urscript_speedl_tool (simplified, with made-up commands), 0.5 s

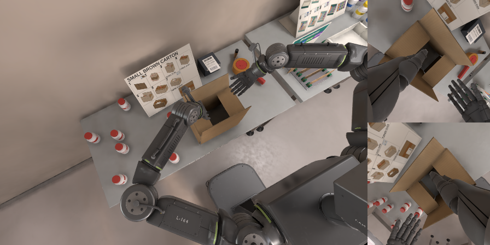R 141 661 379, -88 23 -42, 13 96 26, 26, tips 47 87 63, 23 120 81, 4 131 83, -15 122 81, -33 103 72. L 78 661 312, 84 23 49, 29 -96 -4, 25, tips 46 -87 63, 22 -121 81, 4 -129 86, -15 -122 82, -34 -103 71. Base. Camera 1061, -7 95 32, 100 8 0

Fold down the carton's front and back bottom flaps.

right: speedl(in_tool([0.214, 0.030, 0.048, 0.12, 0.02, -0.01]), a=5)
right: rq_move(174)
right: set_thumb([0.000, 0.000, 0.000])
right: set_index([0.000, 0.000, 0.000])
right: set_middle([0.000, 0.000, 0.000])
right: set_ring([0.000, 0.000, 0.000])
right: set_little([0.000, 0.000, 0.000])
left: speedl(in_tool([-0.155, 0.035, 0.033, -0.14, -0.01, 0.01]), a=5)
left: rq_move(177)
left: set_thumb([0.000, 0.000, 0.000])
left: set_index([0.000, 0.000, 0.000])
left: set_middle([0.000, 0.000, 0.000])
left: set_ring([0.000, 0.000, 0.000])
left: set_little([0.000, 0.000, 0.000])
set_base([0.000, 0.000, 0.000])
